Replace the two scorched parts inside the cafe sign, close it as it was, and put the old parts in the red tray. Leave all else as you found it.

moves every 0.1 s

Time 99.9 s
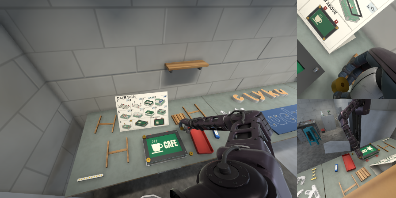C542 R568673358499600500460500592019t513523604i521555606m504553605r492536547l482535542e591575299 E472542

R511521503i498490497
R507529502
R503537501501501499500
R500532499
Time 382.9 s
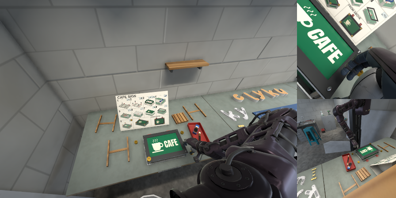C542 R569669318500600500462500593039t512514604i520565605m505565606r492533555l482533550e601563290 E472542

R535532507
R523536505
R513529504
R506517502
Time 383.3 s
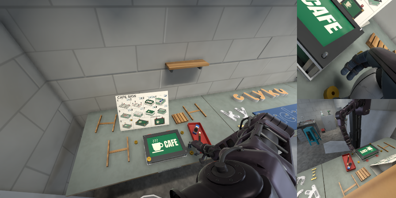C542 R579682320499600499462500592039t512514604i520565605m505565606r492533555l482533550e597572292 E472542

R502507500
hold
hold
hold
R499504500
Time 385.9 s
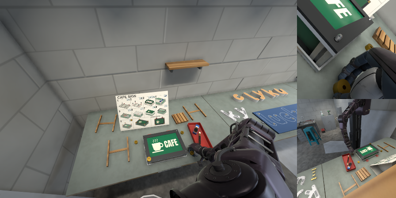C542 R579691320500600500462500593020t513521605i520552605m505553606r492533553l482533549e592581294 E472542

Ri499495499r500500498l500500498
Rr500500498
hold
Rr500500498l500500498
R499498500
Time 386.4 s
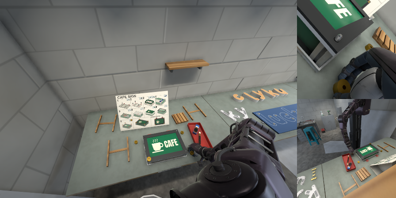C542 R579691320500600500462500593019t513521605i520552606m506553606r492533551l482533546e592581294 E472542

R499496500
R499491500r500501498l500501498
R499486499
R498476499500499500500
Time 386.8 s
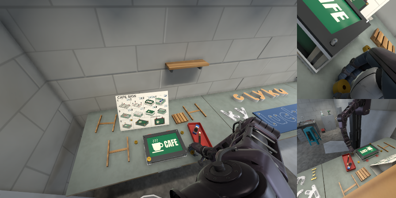C542 R579688320500600500462500593019t513521605i520552606m506554606r492534548l482534544e594578293 E472542

R498464499500498500500
R498453499500497500500r499501499l500501499
R498445500500495500500t501514496i499495498m499493497
R497440500500494500500t501515496i499494498m499492497
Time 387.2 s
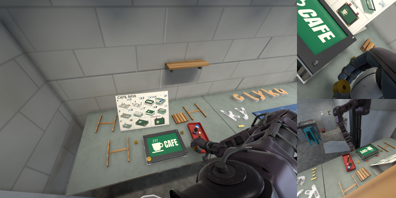C542 R579669320500600500458501591019t513521605i520552605m506554606r492535547l482535543e603561287 E472542

R497438499500494500500t501516496i499493498m499491497r500501500
R496437499500494501500
R496437500500494501500r500501500
R496441500500493500500m500491496
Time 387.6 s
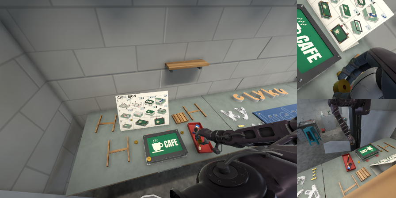C542 R579646320500600500451500587018t513522604i520552605m505554606r492536547l482535543e608541274 E472542

R495447500500491500500
R494458499500487500500
R493469499500482501500
R492480499500476501500
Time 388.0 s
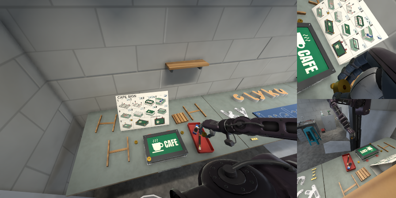C542 R577624319501600500435500576018t513522605i520552605m505553606r492536547l482535543e611534259 E472542

R491489499500471501500
R490495500499466500500
R488498500499462500500
R487500499500459500500
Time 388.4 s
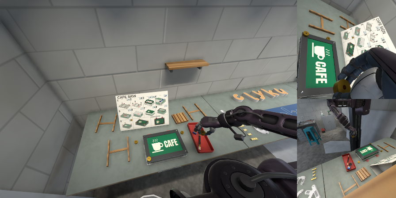C542 R573621319500600500407500537018t513522605i520552605m505553606r492536547l482535543e612544258 E472542

R488503498500458500500
R489510498500460500500
R490521498500464500500
R491535498500469499500
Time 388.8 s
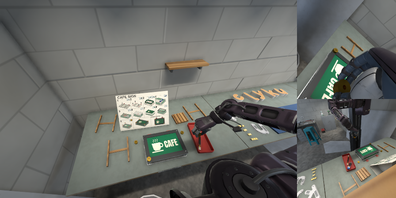C542 R569626318499600500402499480018t513522605i520552605m505553606r492536547l482535543e610549272 E472542

R492548499500474499500
R493557499500477500500
R493560499500478500500
R494560498500479499500
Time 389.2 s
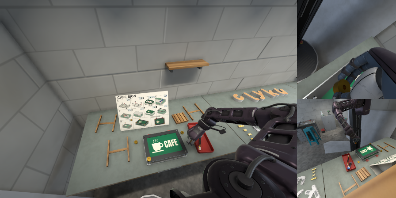C542 R567649318499600500415499447018t513522605i520552605m505553606r492536547l482535543e601558290 E472542

R494556498501480499500e467529538
R495547498501483500500
R496533499501488500500
R497520498500493499500
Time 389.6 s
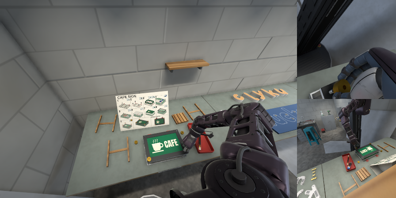C542 R565668317500600500430499429018t513522605i520552605m505553606r492536547l482535543e589570302 E472542

hold
R499500499501499500500
hold
hold
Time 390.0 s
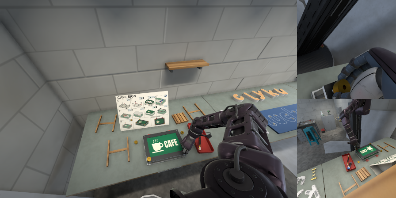C542 R565672317500600500433500426018t513522605i520552605m505553606r492536547l482535543e588572304 E472542

R500501499
R501502499
R501503499
R500504499
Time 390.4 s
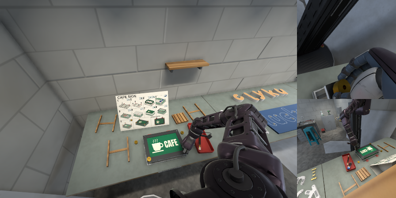C542 R565672317500600500433500426018t513522605i520552605m505553606r492536547l482535543e587572303 E472542

R499504499
R498503499
R499503500
hold
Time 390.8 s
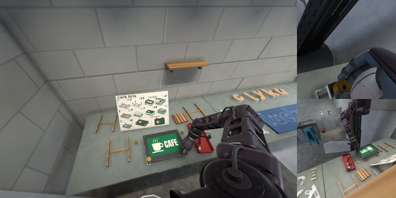C542 R565674317500600500433500426018t513522605i520552605m505553606r492536547l482535543e586574304 E472542

Rt500514496i499494498m500493497
R499500500t500515496m500491497
Rt499511497i499495498m500493498
hold
R499499500500504500500t499513496i498494498m500492497
R499500500500522500500t499510498i498495499m500493498
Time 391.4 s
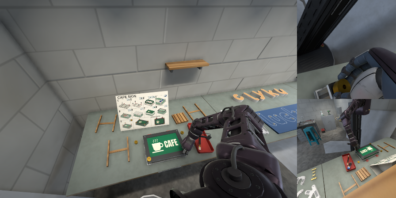C542 R565675317500600500433500426019t513522604i521552605m505554606r492536547l482535543e587574304 E472542

R499500500500542500500
R499499500500552500500m499494498
R499499500500554500500t501511497m499493497
R499500501500551500500t502512497i499494498m499492497
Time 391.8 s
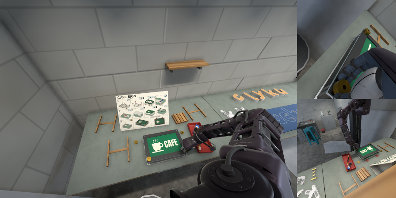C542 R565675317500600500403500477019t511521605i520552606m505554606r492536547l482535543e595571296 E472542

R499500501500547500500t502513497
R499499501501540500500
R500499500500533500500
R500500500500527500500t501511497i499495498m500493497
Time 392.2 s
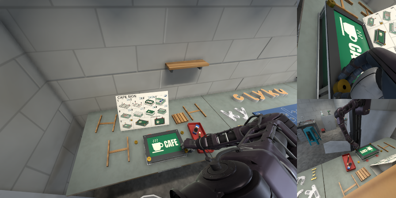C542 R565675317500600500408500540019t512522605i520552606m505554606r492536547l482535543e600569290 E472542

R500500500500524500500
R500499500500523500500t501512497i499493498m500492497
R499499500500524500500
R499499500501528500500
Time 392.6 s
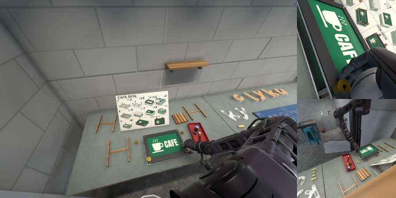C542 R565675317499600500431500572019t513522604i520552605m505555606r492536547l482535543e601569287 E472542

R499500500501533499500
R500500500500541499500
R500500500499548500500t501510497i499495498m500493497
R501500499499539499500t500504499i499498499m500497499
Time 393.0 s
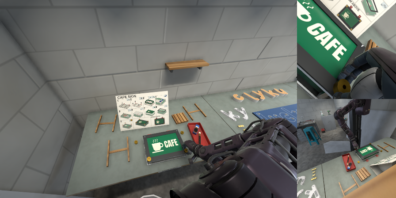C542 R565675317499600500482499598019t512522605i521552605m505554606r492536547l482535543e601572287 E472542

R500500498499522499500t500499500i500501500m500501500
R500500499500491500500t500497500i500502500m500502500
R499499500501462501500t500495500i500504500m500504500
R499499499501453500500
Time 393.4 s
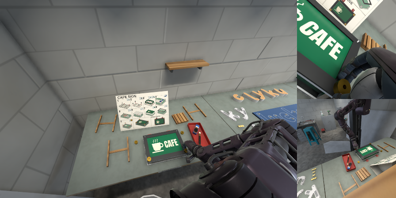C542 R565675318499600501475499597024t513519604i521555606m506557606r492536547l482535543e601572287 E472542

R500500498500458500500
R500500499499464499500t500501500i500503500m500502499r500500503l500499503
R500500499499471499500i499502500m500500499r500499503
R499499500500476500500t500502500r500498506l500498505
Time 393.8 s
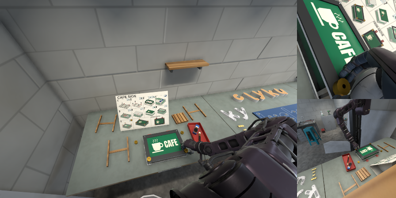C542 R565675317500600500432500574029t512518604i521558606m506560606r492536548l482534544e601569287 E472542

R498500499500478500500l500499502
R498500499500478500500r500500503
R498499499500475500500r500500502l501500501
R498499498500473500500r500500502
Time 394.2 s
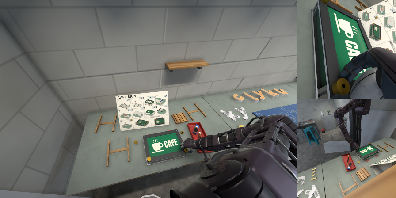C542 R565675318500600501412499548028t512519604i520559606m506560605r492534553l481533547e600569289 E472542

R498500498500465500500e489503515
R498500498499456500500l500500501
R499500499499448499500l500500501
R500500499500443499500t500501500l500500502
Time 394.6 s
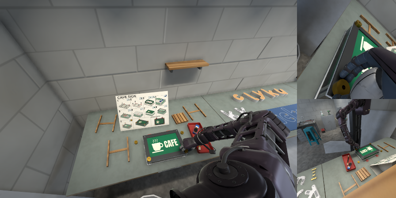C542 R564675317499600500400499494028t513519604i520559606m506560605r492534555l482533548e594572296 E472542

R499500500500441499500
R499500499500439499500
R499499499500440499500
R498499499499439500500e474504520
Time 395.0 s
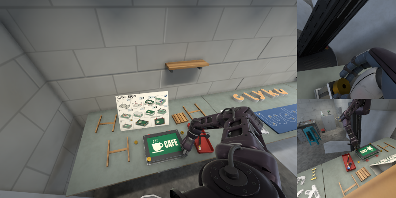C542 R565675317500600501448501415028t513519604i520559606m506560605r492534555l482533550e585576304 E472542

R498500499499439500500
R498500499499439500500
R498500498500439500500
R497500498499439500500e484496512
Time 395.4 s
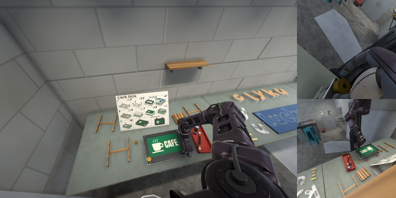C542 R566675317500600501532500405028t513519604i520559606m506560605r492534555l482533550e577576311 E472542

R497500498499439500500t500505500i500494500m500494500
R498499498499439500500
R498499498500450500500t500505500i500494500m500494500
R499500499500470500500t500502499i500498499m500499499e502501498
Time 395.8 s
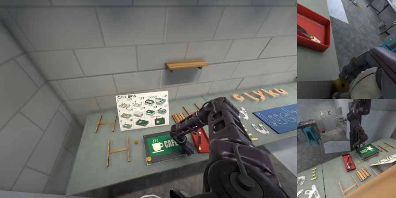C542 R565674317500600500592500461021t513522605i520556606m506556606r492534555l482533550e573574314 E472542

R499500499500486500500t499506498i500496498m500497498l500500499
R499500499500495500500t500511497i499494498m499495498r500500497l500500498
Rt500513497i499493498m499494498l501500498
Rl501500498
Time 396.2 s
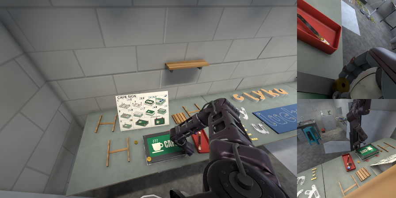C542 R565675317500600500596500473020t514523604i520555605m505555605r492534553l482533548e573575313 E472542

Rm500495498r500500498l501501498
Rt499511497r500500498l500500498
Rr500500498l500500498
hold
R500499498r500500498l500500498
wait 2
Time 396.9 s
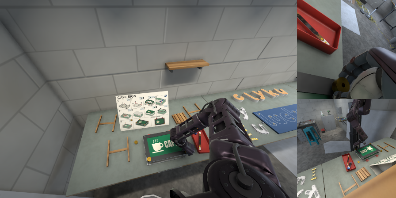C542 R565675317500600500596500473019t513523604i520555605m505555605r492534549l482533544e574574313 E472542

R500499499500524500500r500501498l500501499
R500499498500549500500
R500500498500559500500
R499500498500559500500
